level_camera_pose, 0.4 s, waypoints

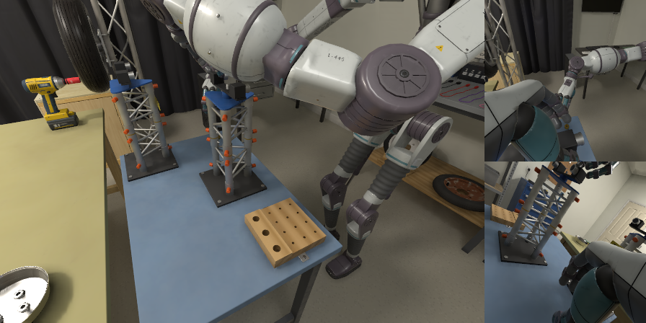R -146 427 982, -8 95 -30, -23 -31 -92, 45, tips 22 25 153, 34 90 155, 9 90 154. L -84 176 710, 46 86 23, 47 -2 -88, 48, tips 21 -24 153, 34 -92 155, 10 -93 155. Base. Camera 1283, 0 60 80, 100 1 0
R464607496492595470477469408045t500500500i500500500m500500500 L479544427546586523547498412048t500500500i500500500m500500500 B500500500

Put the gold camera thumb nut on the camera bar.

R466617496495598482478481404044t500501500i500498500m500498500 L484533416540588527551503414049
